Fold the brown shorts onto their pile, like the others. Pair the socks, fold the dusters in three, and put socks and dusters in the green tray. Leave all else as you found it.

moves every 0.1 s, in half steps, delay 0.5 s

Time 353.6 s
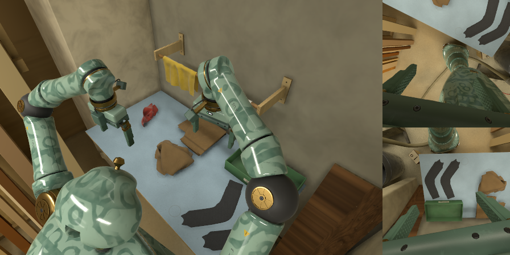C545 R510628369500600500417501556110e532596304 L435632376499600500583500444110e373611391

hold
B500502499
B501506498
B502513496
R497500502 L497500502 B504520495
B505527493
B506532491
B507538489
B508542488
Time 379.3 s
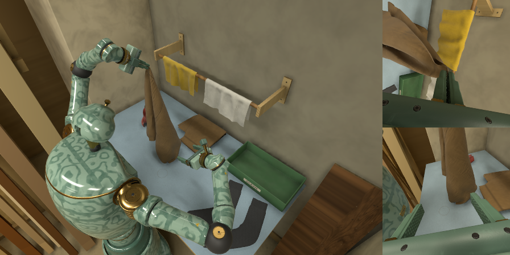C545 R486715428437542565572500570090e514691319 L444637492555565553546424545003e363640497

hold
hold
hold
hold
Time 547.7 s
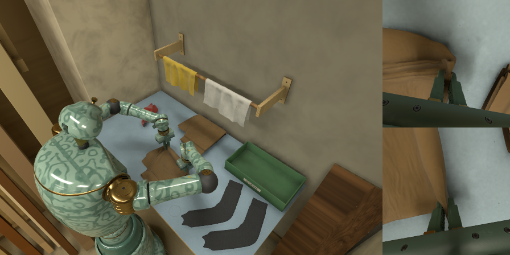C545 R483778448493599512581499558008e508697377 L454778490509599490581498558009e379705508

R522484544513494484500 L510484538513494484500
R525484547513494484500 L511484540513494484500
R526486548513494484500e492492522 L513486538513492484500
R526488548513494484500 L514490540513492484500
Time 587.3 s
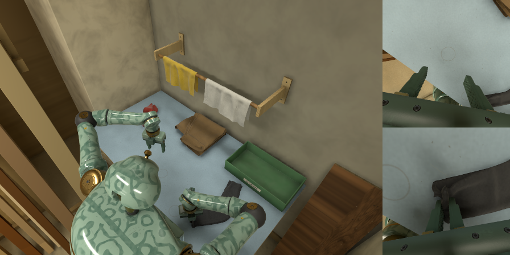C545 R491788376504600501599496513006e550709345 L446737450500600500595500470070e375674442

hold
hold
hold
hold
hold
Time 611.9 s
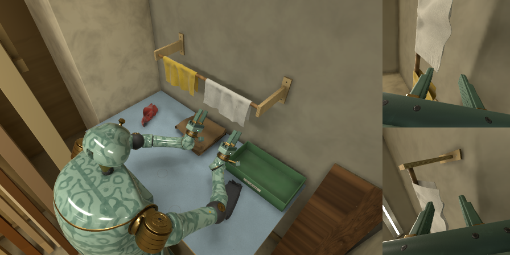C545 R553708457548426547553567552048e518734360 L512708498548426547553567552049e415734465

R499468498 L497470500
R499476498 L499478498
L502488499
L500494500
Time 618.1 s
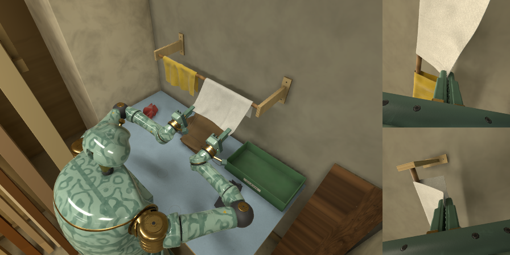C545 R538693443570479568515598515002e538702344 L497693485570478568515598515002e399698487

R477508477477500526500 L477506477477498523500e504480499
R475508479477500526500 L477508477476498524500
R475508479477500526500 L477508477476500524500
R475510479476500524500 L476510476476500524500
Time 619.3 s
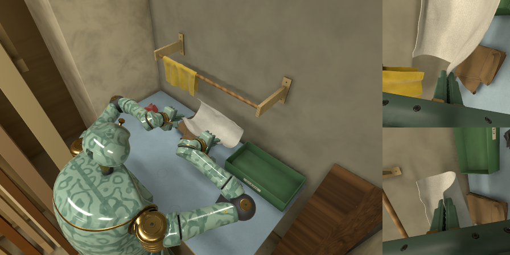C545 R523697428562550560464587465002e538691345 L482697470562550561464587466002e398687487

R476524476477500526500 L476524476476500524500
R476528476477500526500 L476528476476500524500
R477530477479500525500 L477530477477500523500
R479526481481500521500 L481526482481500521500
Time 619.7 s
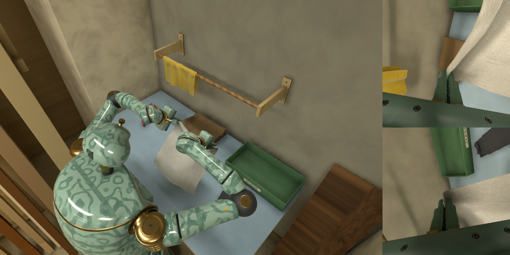C545 R517701422550572548449570450002e537682345 L477701464550571549449570451002e397677486

R484516487486500514500 L486518486486500514500
R492508493
R496502498497498502500 L498502497497500502500
R499500498
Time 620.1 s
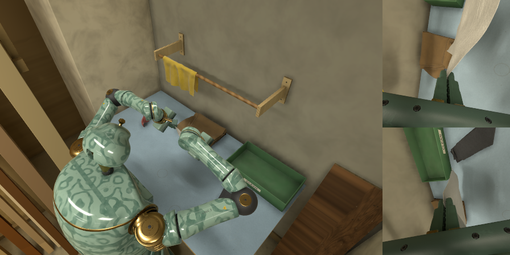C545 R513706418538585537439553441002e537679344 L472706460538585537439553441002e397675485

R500498500500500500500
hold
hold
R499500498
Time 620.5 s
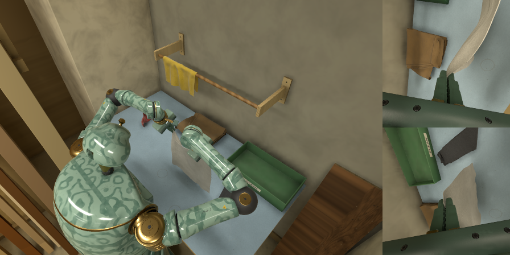C545 R511709416531591529435542437002e537678344 L470709458531590530435543437002e397674485

hold
hold
hold
hold
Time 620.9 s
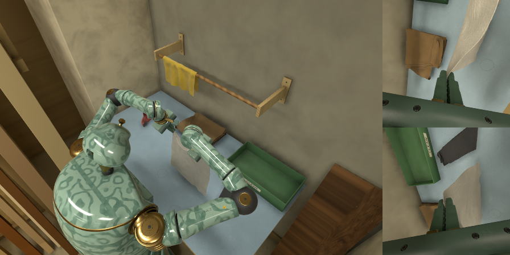C545 R511709416530591529435542436002e537678344 L470709458530591529435542437002e397675485

hold
hold
hold
hold
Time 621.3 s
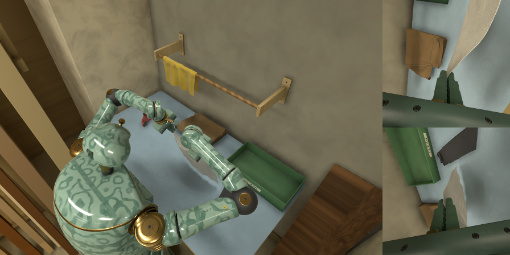C545 R510709416530591529435542437002e537678344 L470709458531591529435542437002e397675485

hold
hold
hold
hold
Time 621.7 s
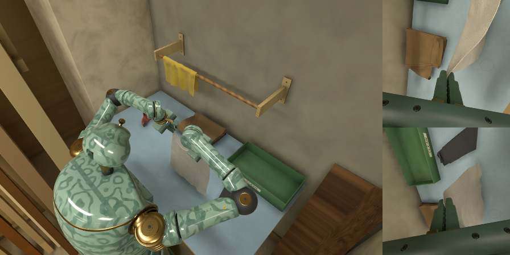C545 R510709416530591529435542437002e537678344 L470709458531591529435542437002e397675485

hold
hold
hold
hold
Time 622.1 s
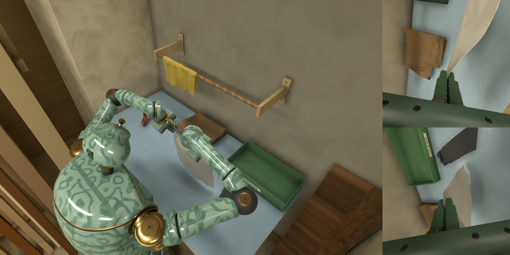C545 R510709416530591529435542437002e537678344 L470709458531591529435542437002e397675485

hold
hold
hold
hold
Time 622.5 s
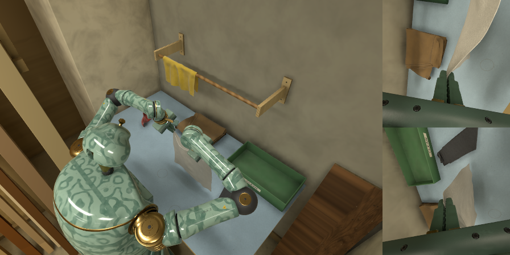C545 R510709416530591529435542437002e537678344 L470709458531591529435542437002e397675485

hold
hold
hold
hold
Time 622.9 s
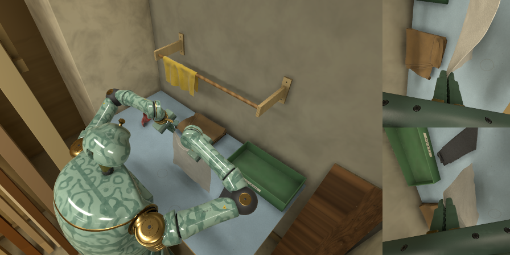C545 R510709416530591529435542437002e537678344 L470709458531591529435542437002e397675485

hold
hold
hold
hold
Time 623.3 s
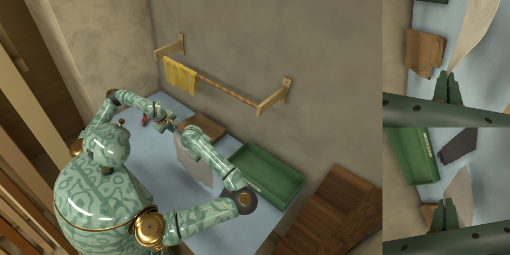C545 R510709416530591529435542437002e537678344 L470709458531591529435542437002e397675485

hold
hold
hold
hold
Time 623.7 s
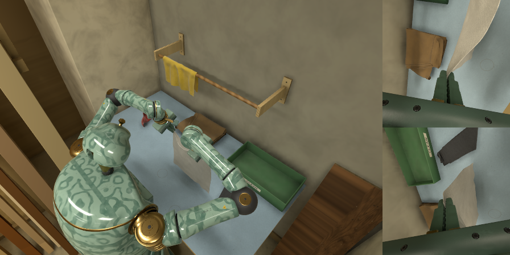C545 R510709416530591529435542437002e537678344 L470709458531591529435542437002e397675485

hold
hold
hold
hold
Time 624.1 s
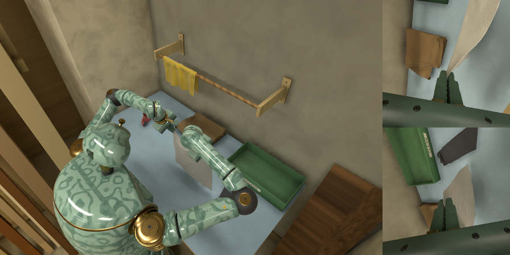C545 R510709416530591529435542437002e537678344 L470709458531591529435542437002e397675485

hold
hold
hold
hold
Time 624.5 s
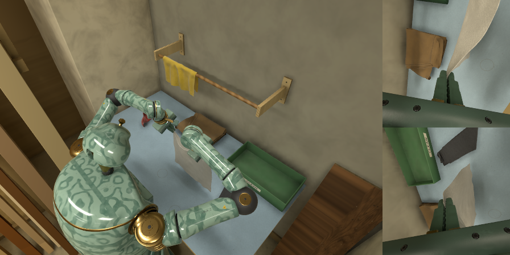C545 R510709416530591529435542437002e537678344 L470709458531591529435542437002e397675485

hold
hold
hold
hold
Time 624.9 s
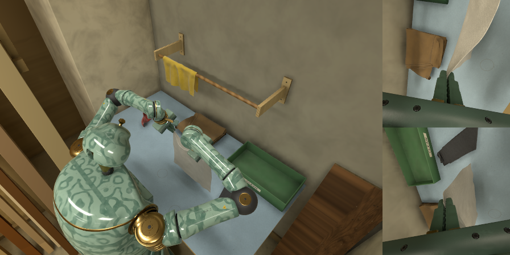C545 R510709416530591529435542437002e537678344 L470709458531591529435542437002e397675485

hold
hold
hold
hold
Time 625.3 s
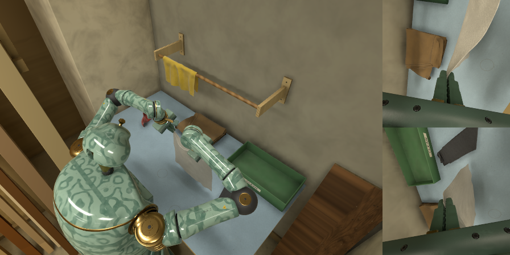C545 R510709416530591529435542437002e537678344 L470709458531591529435542437002e397675485

hold
hold
hold
hold
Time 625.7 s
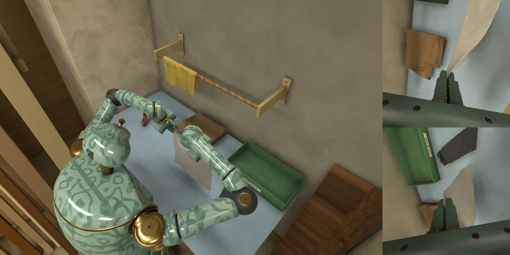C545 R510709416530591529435542437002e537678344 L470709458531591529435542437002e397675485

hold
hold
hold
hold
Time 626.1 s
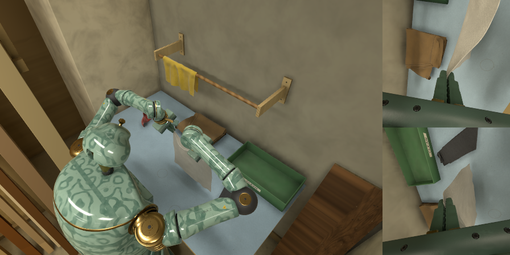C545 R510709416530591529435542437002e537678344 L470709458531591529435542437002e397675485

hold
hold
R495500497498500501500 L492500496
R488502492497500502500 L487504493500500503500
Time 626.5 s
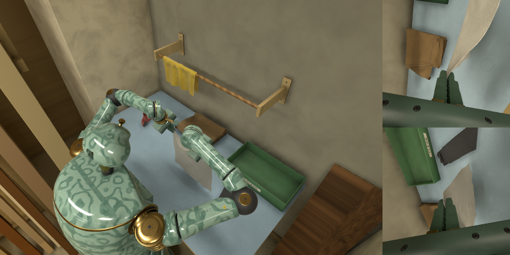C545 R510709416530591529435542437002e537678344 L470709458531591529435542437002e397675485

R483504488498500504500 L481506489497500505500
R480506485497500505500e502504499 L479506486495500507500
R481508482494500505500 L478506485494500505500
R479508483494500505500 L478506485495500504500
R478506485497500505500 L477506487495500504500
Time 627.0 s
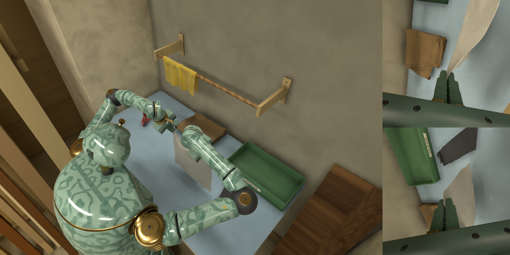C545 R510709415530591528435541436002e537678344 L469709457530591529435542437002e397674485

R478506485497500505500 L476506486495500507500
R479506483494500505500 L476506486495500507500
R479506483494500505500 L478506485495500504500
R479506483497500505500 L476506486495500504500e491508505
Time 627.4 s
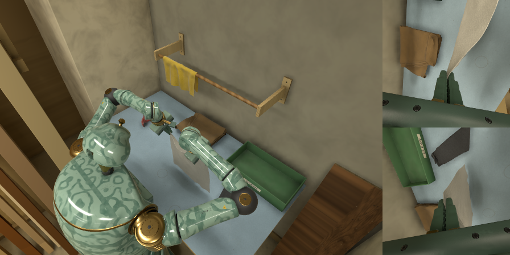C545 R507711412527593526434538435002e537678344 L465711455527593526434538436002e395674486

R479506483497500505500 L476506486495500507500e492504503
R479506483495500507500 L478508485495500507500
R479506483494500505500 L479506486497500505500
R479506483495500504500 L476506486495500504500
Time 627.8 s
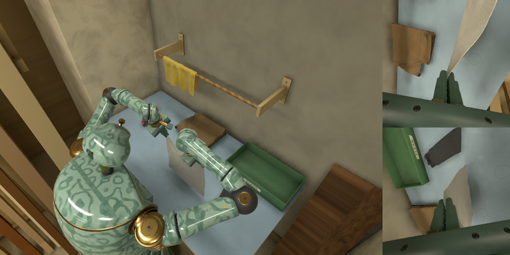C545 R502712409524594523432533434002e537676344 L461712452524594524432534434002e393673486

R479506483495500504500 L476506486494500505500
R482506487497500505500 L481506489
R488504492 L488504492497500502500
R493502495498500501500
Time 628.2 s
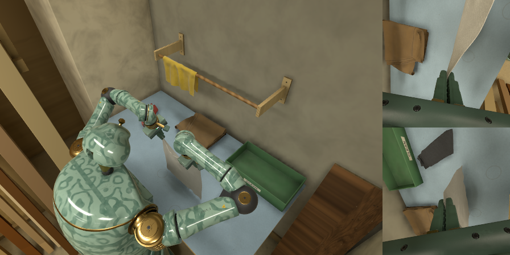C545 R498714406521596520431529433002e537675344 L456714449521596520431529433002e391673486

hold
hold
R500498500
hold
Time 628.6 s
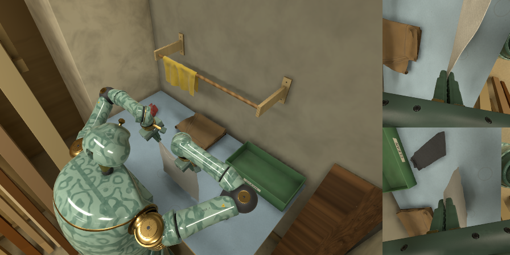C545 R494715402518597517431525432002e536674344 L451715447518597517431525433002e389673487

hold
hold
hold
R507508505 L505506506
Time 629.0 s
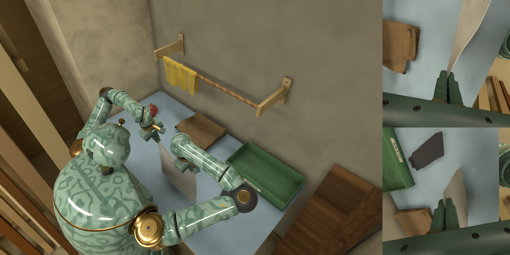C545 R493715402517597516430524432002e536674344 L451715446518597517430524432002e389673487

R514516512 L513514513
R521524519 L519524521502500499500
R524530524503500498500e505544509 L524530524
R527534524505500496500 L524534524505500496500
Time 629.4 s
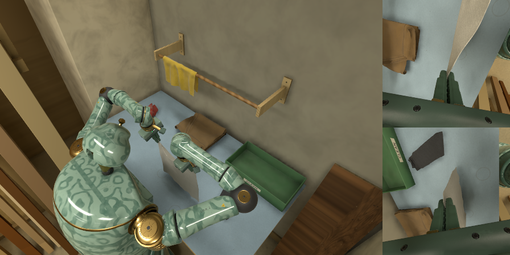C545 R493715402517597516430524432002e536674344 L451715446518597517430524432002e389673487

R526536523503500495500 L524536524506500495500
R526536523505500493500 L524536524506500495500
R524536524505500493500 L524536524505498496500
R526536523505500496500 L524536524503500495500
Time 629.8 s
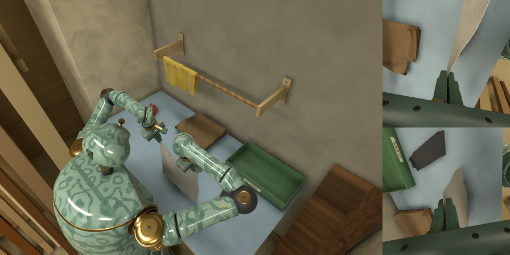C545 R496718404517597516430524432002e537678345 L453718449518597517430525433002e390676487

R526534523505500496500 L524534524503500495500
R526536523505500493500 L524534524506500495500e507544499
R524536524505500493500 L524536524506500495500
R526536523505500496500 L524536524503500495500
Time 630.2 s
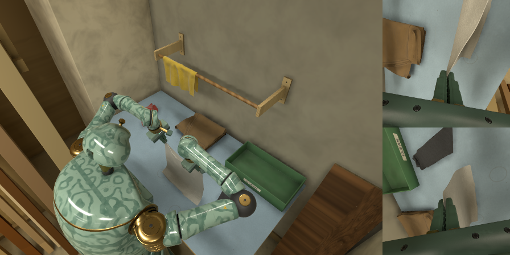C545 R501726410521596519431528433002e538687346 L459726454520596520431529433002e391683488

R526534523505500496500 L524534524503500495500
R526534523505500493500e493546501 L524534524506500495500
R526536523505500493500 L524536524506500495500
R526536523505500493500 L524536524505500493500
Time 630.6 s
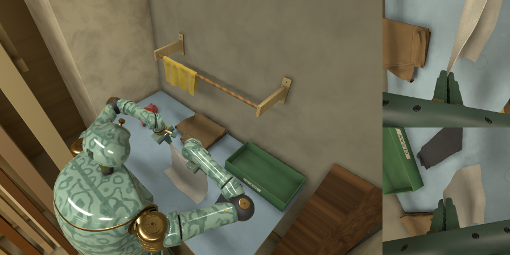C545 R507734415524595522432533434002e538696346 L464734459523594523432533434002e393692488

R524534524506500495500 L524534524505500493500
R524534524506500495500 L524534524506500495500
R526534523505500493500 L524534524506500495500
R527534524505500493500 L526534526505500493500
